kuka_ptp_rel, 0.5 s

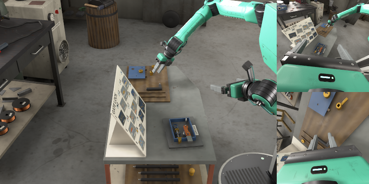R joints 66 68 -91 103 -133 52 115, 610 -444 105, 49 -11 -87, -79 -48 -38, 36. L joints 23 57 4 118 117 -74 141, 497 283 449, 25 -89 -37, -97 -26 -4, 110. Torso joints 733. Base. Camera 996 1310 1152, -13 -82 -56, -99 16 -1

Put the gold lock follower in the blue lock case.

R: PTP_REL {A1 1.70, A2 -13.48, A3 -2.31, A4 -20.92, A5 -0.60, A6 31.73, A7 9.03}
L: PTP_REL {A1 -0.19, A2 0.10, A3 0.25, A4 0.30, A5 0.05, A6 0.08, A7 0.14}
SET_base({forward 0.0, left -0.1, turn_left -0.04})
